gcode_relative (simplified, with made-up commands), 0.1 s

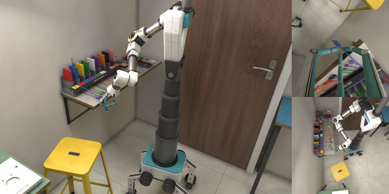R 432 79 803, 48 -12 -87, 88 6 48, 18, tips 0 -15 200, 13 8 200, -13 7 200. Base. Camera -278 1327 1737, 27 -81 -52, -94 -34 4

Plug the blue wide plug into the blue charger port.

G91 G1 X0.3 Y1.8 Z-0.3 A1.8 B1.4 C-1.6 S17.5
